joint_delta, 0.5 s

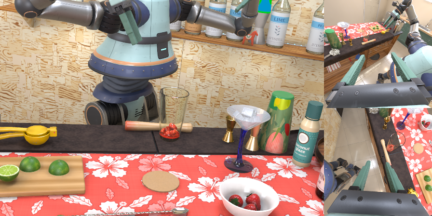R joints 70 112 -29 128 -59 88 3, 290 -368 263, 46 17 -87, 41 -91 4, 45. L joints 71 39 -21 110 -60 88 5, 352 83 353, -5 -89 -45, -94 -11 32, 80. Torso joints 396. Camera 1097 -1381 576, -52 77 -38, 80 59 10

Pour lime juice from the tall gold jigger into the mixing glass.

R372211547435248525618500
